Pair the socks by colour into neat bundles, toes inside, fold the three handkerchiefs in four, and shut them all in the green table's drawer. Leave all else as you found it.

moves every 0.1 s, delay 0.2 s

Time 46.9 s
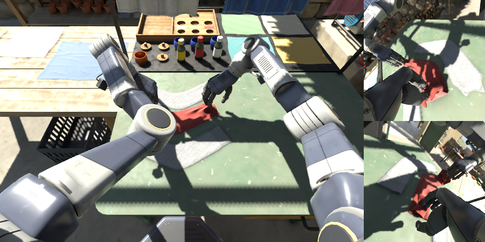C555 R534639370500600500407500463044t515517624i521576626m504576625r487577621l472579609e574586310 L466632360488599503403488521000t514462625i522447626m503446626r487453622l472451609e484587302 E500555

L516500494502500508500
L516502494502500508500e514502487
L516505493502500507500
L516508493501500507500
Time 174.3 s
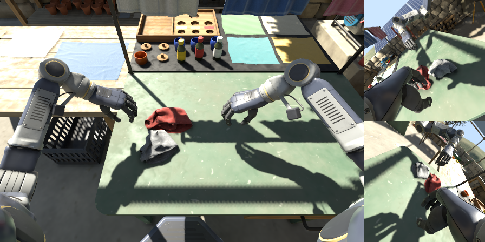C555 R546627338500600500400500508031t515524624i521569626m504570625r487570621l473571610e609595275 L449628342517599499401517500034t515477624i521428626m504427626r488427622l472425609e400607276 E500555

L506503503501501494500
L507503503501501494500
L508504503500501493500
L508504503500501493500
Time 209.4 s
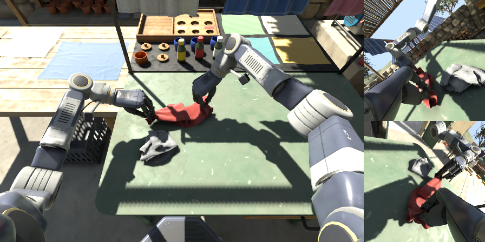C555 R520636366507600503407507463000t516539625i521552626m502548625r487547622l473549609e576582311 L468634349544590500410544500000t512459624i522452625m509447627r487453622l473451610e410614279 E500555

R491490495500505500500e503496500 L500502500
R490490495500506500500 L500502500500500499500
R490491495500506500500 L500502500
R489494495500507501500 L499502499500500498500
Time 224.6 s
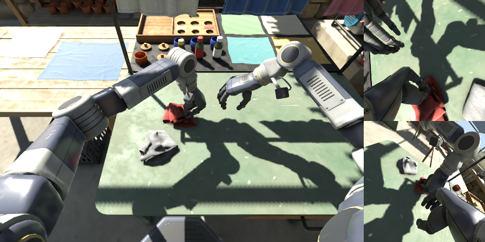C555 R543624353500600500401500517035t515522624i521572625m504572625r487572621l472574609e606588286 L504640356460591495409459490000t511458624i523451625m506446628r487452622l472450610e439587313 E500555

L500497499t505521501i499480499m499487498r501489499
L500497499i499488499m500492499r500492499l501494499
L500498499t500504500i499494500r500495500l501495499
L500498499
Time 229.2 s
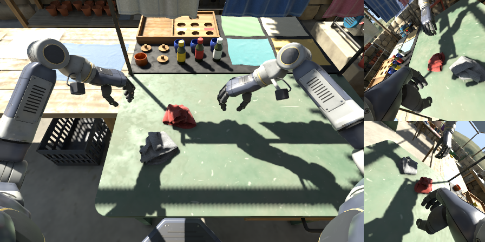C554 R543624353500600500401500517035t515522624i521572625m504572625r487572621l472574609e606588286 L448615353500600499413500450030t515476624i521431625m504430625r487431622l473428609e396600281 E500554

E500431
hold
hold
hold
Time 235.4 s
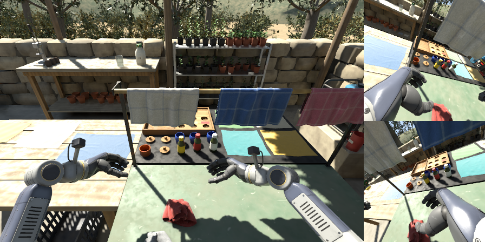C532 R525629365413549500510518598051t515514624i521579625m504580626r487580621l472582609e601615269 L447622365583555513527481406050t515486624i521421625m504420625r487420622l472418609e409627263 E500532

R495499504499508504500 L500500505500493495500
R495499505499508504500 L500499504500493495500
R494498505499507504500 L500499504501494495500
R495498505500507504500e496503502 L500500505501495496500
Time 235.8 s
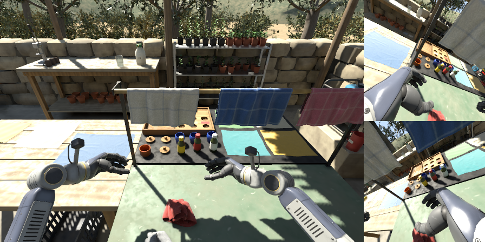C532 R523629368410543511521521596051t515514624i521579625m504580626r487580621l472582609e599617268 L447622367585548522535479409050t515486624i521421625m504420625r487420622l472418609e412629262 E500532

R495498504500507504500 L500500505501495496500
R494498504500507503500 L500500505501494495500
R494498505501507503500 L500499505501494496500
R494498505501507503500 L500498505501495496500
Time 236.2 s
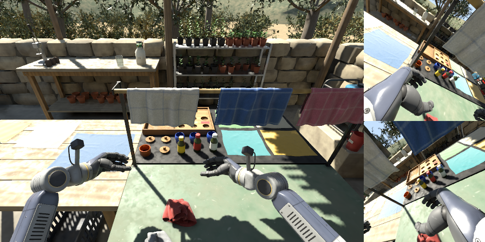C532 R521628370410538519529522593051t515514624i521579625m504580626r487580621l472582609e597619268 L447622370586543528540478411050t515486624i521421625m504420625r487420622l472418609e414630261 E500532

R494497505501507503500 L501498505502495496500
R494496506502507503500 L501498505502495496500
R493496506502507504500 L501497506502495496500
R493495506502508504500 L501497507503494496500
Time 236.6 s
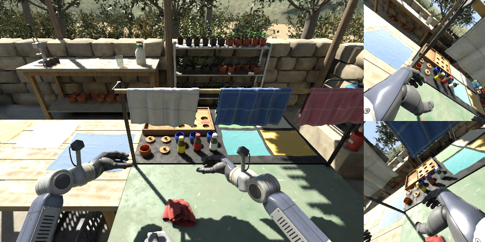C532 R518627374411533530539522590051t515514624i521579625m504580626r487580621l472582609e590624268 L448621374586536537546477415050t515486624i521421625m504420625r487420622l472418609e417632261 E500532

R493494507502508503500 L502496508503494496500
R493494507502508503500 L503495508503494497500
R493494508502508503500 L502495508503494497500
R493494508502507503500 L502495508503494497500
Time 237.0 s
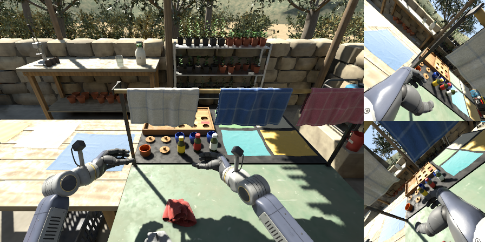C532 R515624378413528540547522586051t515514624i521580625m504580626r487580621l472582609e584628268 L448619377584530545552477418050t515486624i521421625m504420625r487420622l472418609e419632261 E500532

R493494508502507502500 L502495509503494497500
R493493509502507502500 L503494509503495497500
R493492509502507503500 L503494509503495497500e500497505
R494492509503506502500 L503494510503495498500
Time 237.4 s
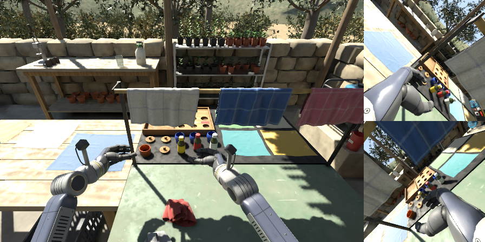C532 R512622382417524550555521581051t515514624i521580625m504580626r487580621l472582609e576631269 L449617382581524553558478421050t515486624i521421625m504420625r487420622l472418609e421633262 E500532

R494493509503506502500 L502494510503496498500
R495493510502505502500 L502494510502496498500
R496493510502504501500 L502494510502496499500
R497493511503504501500e495496511 L503495510502497499500
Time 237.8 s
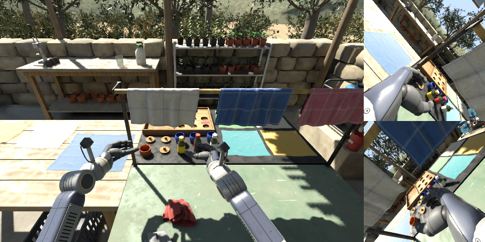C532 R509619387421519558561521576051t515514624i521580625m504580626r487580621l472582609e570631272 L450615387578519559562479424050t515486624i521421625m504420625r487420622l472418609e421632264 E500532

R497494511502503501500 L502494510503497499500
R497494511502502500500 L501494510503498500500
R497494510502502500500 L502495510502498500500
R498494511503502500500 L502495511502498500500
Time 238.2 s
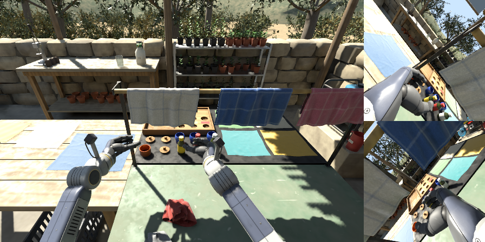C532 R508616393424516563565519574051t515514624i521580625m504580626r487580621l472582609e567630277 L450612392576515563565481427050t515486624i521421625m504420625r487420622l472418609e423631268 E500532

R499494512503502500500 L502494512503499500500
R498494512503501500500 L502494512503499500500
R498494513 L501494512503499500500
R499495513502500500500 L501494512503499501500
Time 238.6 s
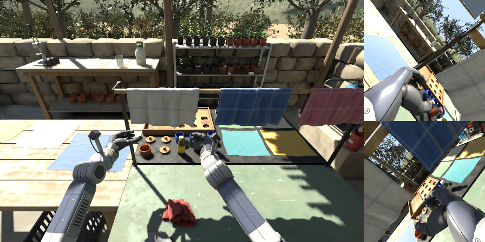C532 R507614398425514565567516573051t515514624i521580625m504580626r487580621l472582609e564628281 L451610398575513565567484427050t515486624i521421625m504420625r487420622l472418609e423629272 E500532

R500495513503500499500 L501495512502500501500
R501496508 L501496508
L501498502501500500500
hold
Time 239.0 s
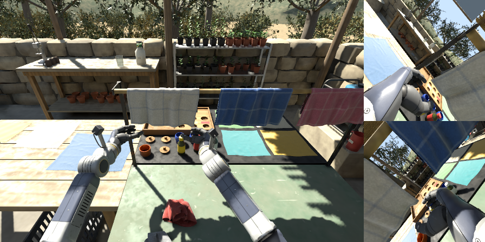C532 R506612405426512566567513573051t515514624i521580625m504580626r487580621l472582609e562624286 L451608404574511566567487427050t515486624i521421625m504420625r487420622l472418609e422626277 E500532

R500499498
hold
hold
L501499499
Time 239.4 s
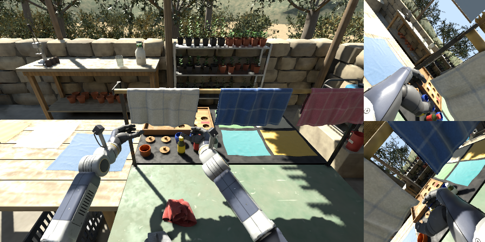C532 R506612405426512566567513573051t515514624i521580625m504580626r487580621l472582609e562624286 L451608404574511566567487427050t515486624i521421625m504420625r487420622l472418609e423626277 E500532

hold
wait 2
R501496498 L501496499
R501493498 L501493498
R501491498 L501490498
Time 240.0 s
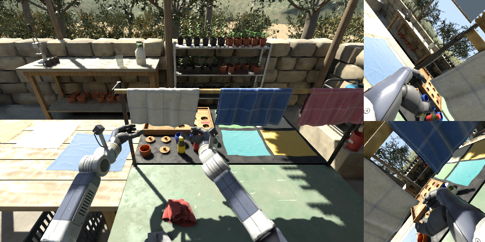C532 R506612405426512566567513573051t515514624i521580625m504580626r487580621l472582609e562624286 L452608404574511566567487427050t515486624i521421625m504420625r487420622l472418609e423626277 E500532

R500490498 L501489498
R500488498 L501488498
R500487498e504495505 L500487498
R501488497e505495505 L500487499
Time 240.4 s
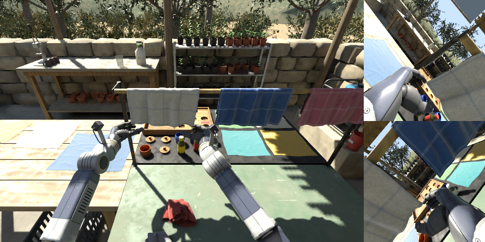C532 R506607404426512566567513573051t515514624i521580625m504580626r487580621l472582609e563623287 L452603404574511566567487427050t515486624i521421625m504420625r487420622l472418609e423626278 E500532

R501488497e503495504 L501487499
R501488498e502496504 L501488498
R500488498e501496504 L501488498
R501491498e501497504 L501490498
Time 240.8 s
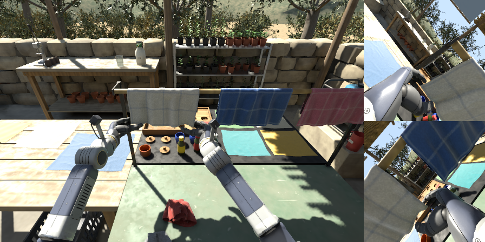C532 R506603404426512566567513573051t515514624i521580625m504580626r487580621l472582609e564622288 L452599404574511566567487427050t515486624i521421625m504420625r487420622l472418609e422625280 E500532

R501493498e501497503 L501492498
R500496498e501498502
L500497499
L500499499
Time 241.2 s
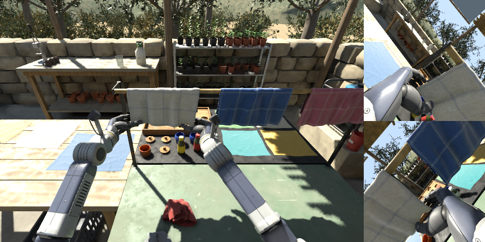C532 R506599403426512566567513573051t515514624i521580625m504580626r487580621l472582609e565621289 L452595403574511566567487427050t515486624i521421625m504420625r487420622l472418609e422624281 E500532

hold
R501498499t500505500i500496500m500495500r500496500l500495500 Lt500496500i500504500m500504500r500504500l500505500
R501497499t500506500i500495500r500495500l500494500 Lt500495500r500505500l500506500
R501497499i500495500m500495500r500495500l500494500 L501500499t500495500i500504500m500504500r500505500l500506500
R500497499t500505500i500495500m500495500r500495500l500494500 Lt500496500i500504500m500504500r500505500l500506500
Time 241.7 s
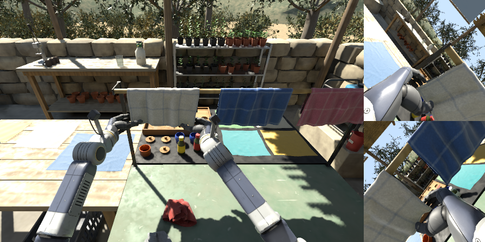C532 R506599403426512566567513573047t515516625i521578625m504577626r487578622l472579609e565620290 L452595404574511566567487427047t515484624i521422625m504422625r487422622l472421609e422623281 E500532

Rt500504500i500495500m500495500r500495500l500494500 Lt500496500i500504500m500504500r500506500l500506500
Rt500504500i500495500m500494500r500495500l500494500 Lt500496500i500504500m500504500r500506500l500505500
Rt500504500i500495500m500494500r500495500l500495500 Lt500496500i500504500m500504500r500506500l500505500
R501500498t500505500i500495500m500494500r500495500l500495500 Lt500496500i500504500m500504500r500506500l500505500
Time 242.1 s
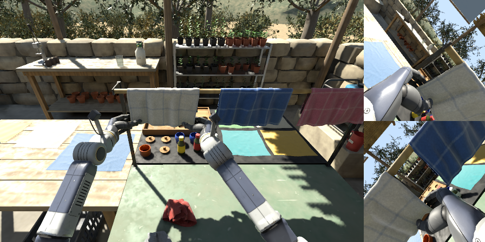C532 R506598404426512566567513573034t515522625i521571625m504571626r487571621l472572609e565620290 L452595404574511566567487427037t515479624i521428625m504427625r487429622l472428609e422623281 E500532

Rt500505500i500495500m500494500r500495500l500495500 Lt499496500i500504500m500504500r500506500l500505500
Rt500505500i500495500m500494500r500495500l500495500 Lt499496500i500503500m500504500r500506500l500505500
Rt500505500i500495500m500494500r500495500l501495500 Lt500496500i500503500m500504500r500506500l500505500
Rt500505500i500495500m500494500r500495500l501495500 Lt500495500i500503500m500504500r500506500l500505500
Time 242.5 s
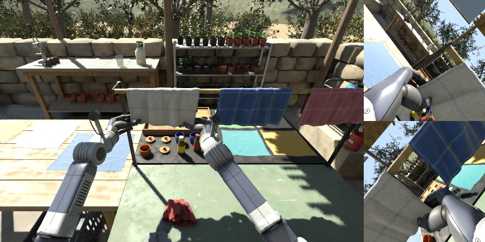C532 R506598403426512566567513573022t515527625i521565625m504563626r487565622l472565609e565620290 L452595404574511566567487427027t515474624i521432625m504432625r487436622l472434609e422623281 E500532

Rt500505500i500495500m500494500r500495500l500495500 Lt500495500i500503500m500504500r500506500l500505500
Rt500505500i500494500m500494500r500495500l500496500 Lt500495500i500503500m500504500r500506500l500505500
Rt500505500i500494500m500494500r500495500l500495500 Lt500495500i500503500m500504500r500506500l500505500
Rt500505500i500494500m500494500r500495500l500495500 Lt500495500i500504500m500504500l501505500
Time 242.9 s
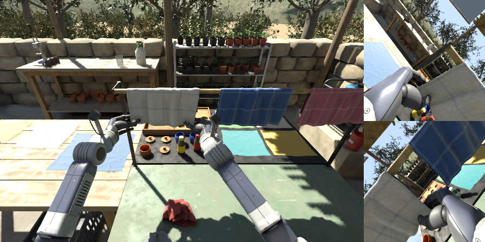C532 R506598403426512566567513573010t515533625i521559626m504556626r487559622l472559609e565620290 L452595404574511566567487427018t515469624i521436625m504437625r487444622l472440609e422623281 E500532

Rt500506500i500494500m500494500r500495500l500495500 Lt500495500m500504500l501504500
Rt500506499i500494499m500495499r500495500l500495500 Lt500495500i500504500m500504500r500505499l500505500
Rt500506500i500493498r500495500l500495500 Lt500495500i500504500m500504500l500505500
Rt500507499r500495500 Lt500495500m500504500
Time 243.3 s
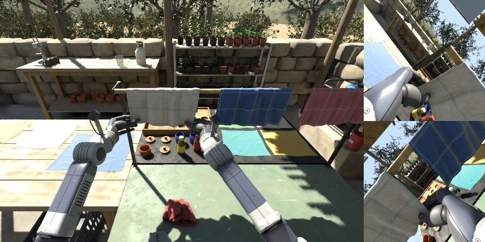C532 R506598403426512566567513573000t515539625i521553626m504549626r487553622l472553609e565620290 L452595404574511566567487427007t515463624i521440625m504442625r487449622l473446609e422623281 E500532

Rt500508498m501497499r500496500 Lt500495500i500504500m500504500
Rt502521491i498488495m501493496 Lt500494500i500504500m500504500
Rt504533483i497482491m501489494 Li500504500m500505500
Rt505536480i497479490 Lt500494499i500506500m500505500
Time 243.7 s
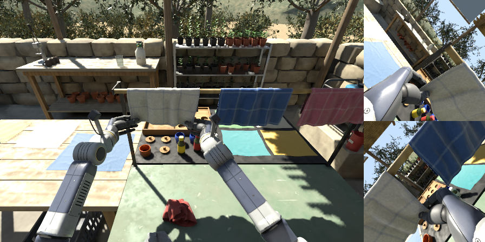C532 R506598403426512566567513573000t515540625i522551626m504549626r487548622l472549609e565620290 L452595404574511566567487427000t515459625i521443625m504446625r487453621l472451609e422623281 E500532

Rm500489494 Lt500497499i500507499m500506499
Lt500497499i500508498m500506499
Lt501485496i500507497m500504498
R500499497499500500500 L501499496499500500500t503471490i499513495m501507496
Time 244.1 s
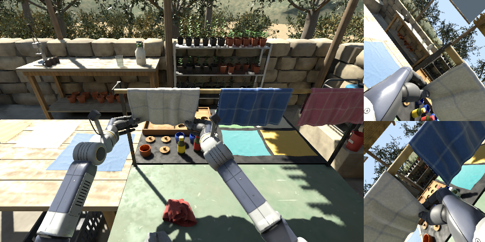C532 R506598403426512566567513573000t516541625i522550626m508548626r487547622l472549609e565620290 L452595404574511566567487427000t515459626i521446627m504449627r487453621l472451609e422623281 E500532

R501499493497500500500 L501499492496500500500t505459481i498519492m501510494
R501498488495500500500 L500499487494500500500t505458479i497521490m501512493e496499498
R501499485493500500500 L500500484493500500500
R500499483492500500500 L500500483493500501500
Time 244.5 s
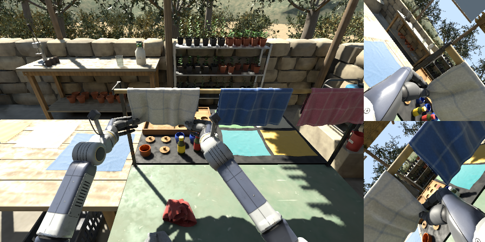C532 R506598402426514565567515573000t515541625i522550626m506548626r487547622l472549609e566620289 L452595401574513566567484428000t514456625i522447626m504449627r487453621l472451609e422624280 E500532

R500500483492500500500 L500499484492500501500t506462480
R500500486493500500500 L501500485492500500500
R501499488494500500500 L501500487494500500500i496521490
R501498491495500500500 L500500491496500500500
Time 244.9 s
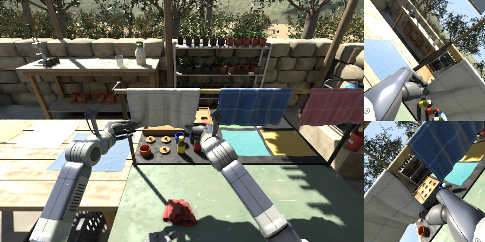C532 R506599395426522563567524570000t515541625i522550626m506548626r487547622l472549609e567621289 L452596395574522564568476430000t514454625i523447626m503449626r487453621l472451609e421624279 E500532

L500499496
hold
hold
hold
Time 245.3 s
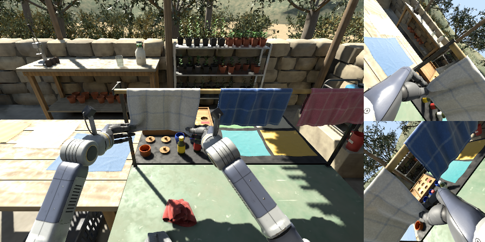C532 R506599392426525562567528569000t515541625i522550626m506547626r487547622l472549609e567620289 L452596392574524563568473432000t514454625i522447626m503449626r487453621l472451609e420624279 E500532

hold
hold
hold
hold
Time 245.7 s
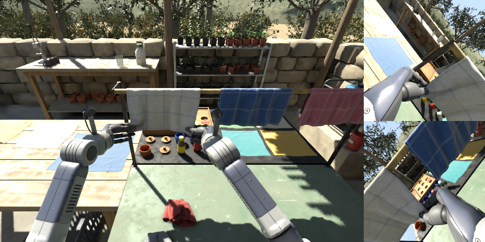C532 R506599392426525562567528569000t515541625i522550626m506547626r487547622l472549609e567620289 L452596392574524563568473432000t514454625i522447626m503449626r487453621l472451609e420624279 E500532

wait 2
R501500495498500500500 L501499495498500500500
R501500491496500500500e504498502 L501500491496500500500
R500499488495500500500 L500500488495500500500
R500499487495500500500 L500500487494501500500
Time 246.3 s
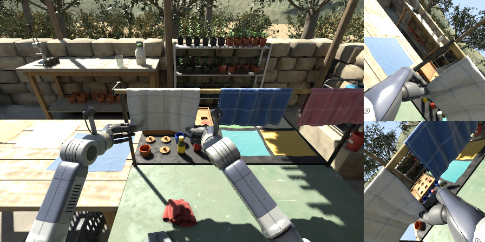C532 R506599392426526562567528569000t515541625i522550626m506547626r487547622l472549609e567620289 L452596391574525563568472432000t514454625i522447626m503449626r487453621l472451609e420624279 E500532

R500499485494500500500 L501500486494501500500
R500500484493500500500 L501500484494500500500
R500499483494500500500 L500501483493500500500e495497499
R500499482494500500500 L500500482493500500500e494497499
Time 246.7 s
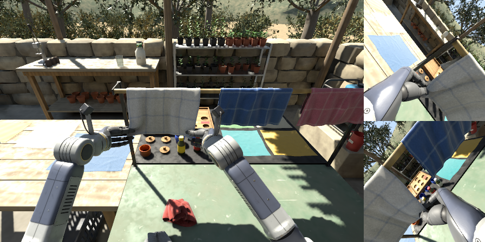C532 R506599386426531560567534566000t515541625i522550626m506547626r487547622l472549609e568620290 L452597386574530560567466434000t514454625i522447626m503449626r487453621l472451609e420624279 E500532

R501500481494500500500 L501500481494500500500
R500500480494500500500 L501501480494500500500
R500499480494500500500 L501501480494500500500
R500499480495499500500e502499500 L501500480495501500500
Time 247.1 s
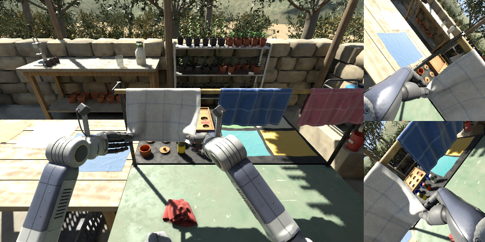C532 R506599379426537556567540562000t515542625i522550626m506547626r487547622l472549609e568620289 L452598378574536557567459438000t514453625i522447626m503449626r487453621l472451609e418624278 E500532

R500499480496499500500e503500499 L500500479496501500500
R501499479496500500500e501501499 L500501479496500501500
R500499479496500500500 L501501480496500501500
R500499481497500500500 L501500481496500500500
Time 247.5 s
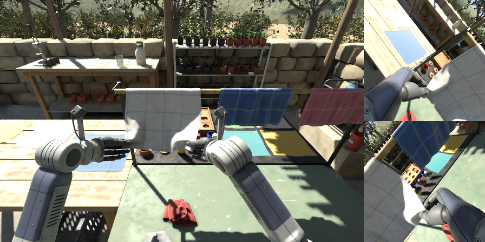C532 R506599370426541553567545559000t515542624i522550626m506547625r487547622l472549609e568620289 L452598369574540554567455441000t514453625i522447626m503449626r487453621l472451609e418625276 E500532

R500499482497500500500 L501500481
R500500482497500500500 L501500482498501500500
R500500483 L501500484498501500500
R500499485499500500500 L500500485498500500500
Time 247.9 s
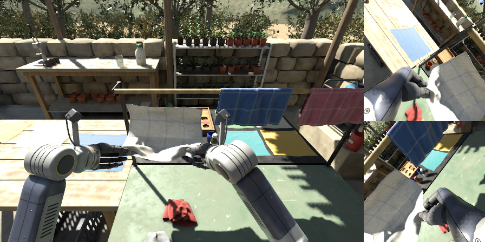C532 R506599361426543551567548557000t515542624i522550626m506547625r487547622l472549609e568621288 L452599361574543552568452444000t514453625i522447626m503449626r487453621l472451609e418627273 E500532

R501499487499500500500 L500500487
R501499489 L501500489499500500500
R500500494 L501500493
R500500497
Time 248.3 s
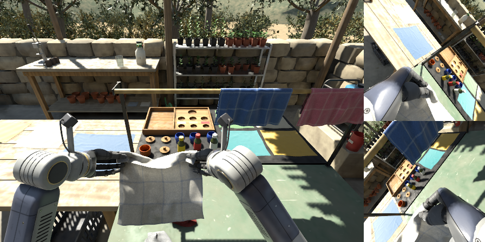C532 R506599355426545550567549555000t515542624i522550626m506547625r487547622l472549609e567623286 L452599354574544551567451445000t514453625i522446626m503449626r487453621l472451609e419628271 E500532

hold
hold
hold
hold
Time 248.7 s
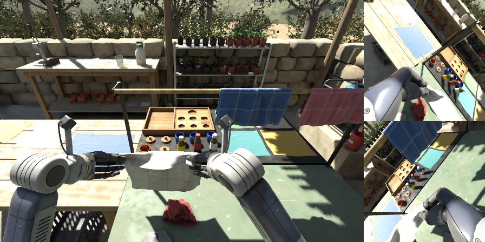C532 R506599354426545550567549555000t515542624i522550626m506547625r487547622l472549609e567623286 L452599353574544551567450445000t514453625i522446626m503449626r487453621l472451609e419628271 E500532

hold
hold
E500505
E500525
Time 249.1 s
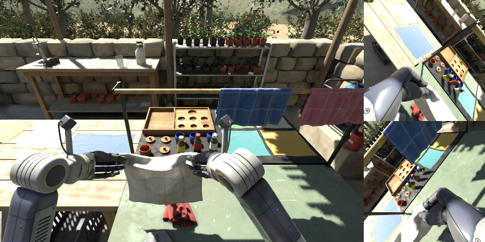C532 R506599354426545550567549555000t515542624i522550626m506547625r487547622l472549609e567623286 L452599353574544551567450445000t514453625i522446626m503449626r487453621l472451609e419628271 E500532

E500553
E500572
E500571
E500548
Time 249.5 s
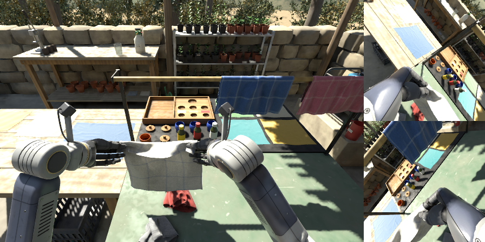C540 R506596355426545550567549555000t515542624i522550626m506547625r487547622l472549609e567620287 L452596355574544551567450445000t514453625i522446626m503449626r487453621l472451609e419626272 E500540

hold
hold
hold
hold
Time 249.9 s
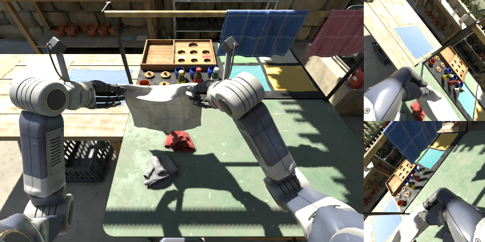C552 R506592357426545550567549555000t515542624i522550626m506547625r487547622l472549609e567616289 L452592357574544551567450445000t514453625i522446626m503449626r487453621l472451609e419621274 E500552

hold
hold
hold
hold
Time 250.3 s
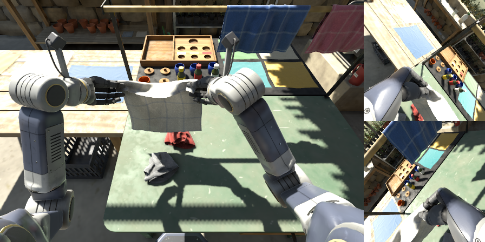C552 R506592357426545550567549555000t515542624i522550626m506547625r487547622l472549609e567616289 L452592357574544551567450445000t514453625i522446626m503449626r487453621l472451609e419621274 E500552

hold
hold
hold
hold
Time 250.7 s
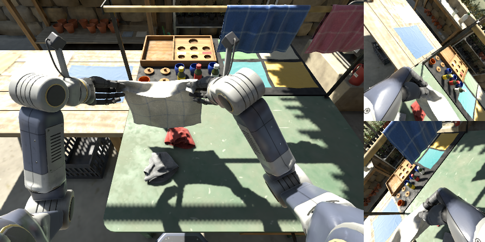C552 R506592357426545550567549555000t515542624i522550626m506547625r487547622l472549609e567616289 L452592357574544551567450445000t514453625i522446626m503449626r487453621l472451609e419621274 E500552

hold
hold
hold
hold
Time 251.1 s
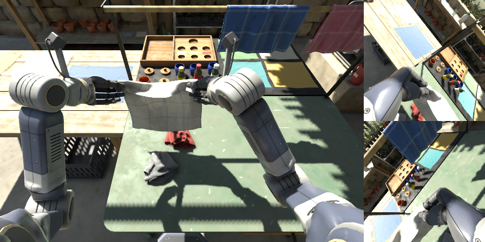C552 R506592357426545550567549555000t515542624i522550626m506547625r487547622l472549609e567616289 L452592357574544551567450445000t514453625i522446626m503449626r487453621l472451609e419621274 E500552

hold
hold
hold
hold
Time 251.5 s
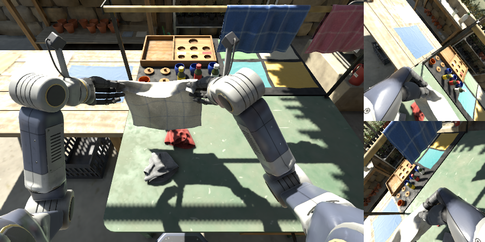C552 R506592357426545550567549555000t515542624i522550626m506547625r487547622l472549609e567616289 L452592357574544551567450445000t514453625i522446626m503449626r487453621l472451609e419621274 E500552

hold
hold
hold
hold
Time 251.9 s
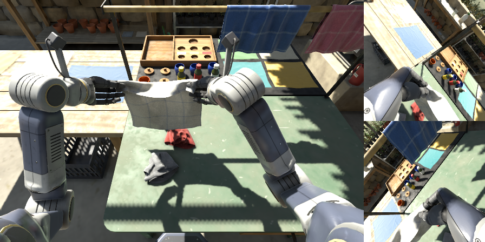C552 R506592357426545550567549555000t515542624i522550626m506547625r487547622l472549609e567616289 L452592357574544551567450445000t514453625i522446626m503449626r487453621l472451609e419621274 E500552

hold
hold
hold
hold
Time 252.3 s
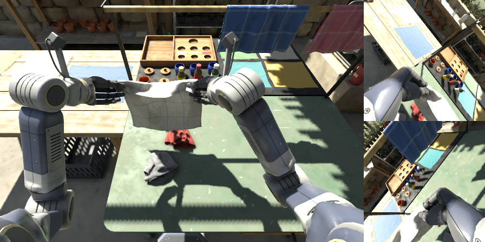C552 R506592357426545550567549555000t515542624i522550626m506547625r487547622l472549609e567616289 L452592357574544551567450445000t514453625i522446626m503449626r487453621l472451609e419621274 E500552

B499497500
B497488500
R502499499 B495475500
B492464501
